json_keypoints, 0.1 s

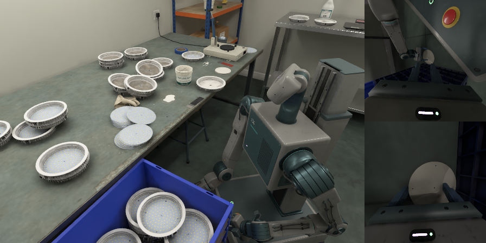R 523 -58 31, -2 24 -97, 66 73 17, 91. L 287 120 344, 41 -58 -71, -41 58 -71, 26. Camera 607 657 1412, -15 -79 -59, -98 19 -1
{"right": {"points": [524.8, -87.8, 147.4, 486.5, -99.1, 21.4, 559.3, -17.8, 40.7]}, "left": {"points": [238.4, 189.3, 428.7, 277.7, 133.3, 327.5, 296.6, 106.5, 360.3]}}

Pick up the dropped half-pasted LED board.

{"right": {"points": [522.7, -89.8, 149.7, 488.8, -96.9, 22.5, 560.0, -17.2, 46.1]}, "left": {"points": [238.3, 189.3, 428.9, 277.6, 133.4, 327.6, 296.5, 106.5, 360.3]}}
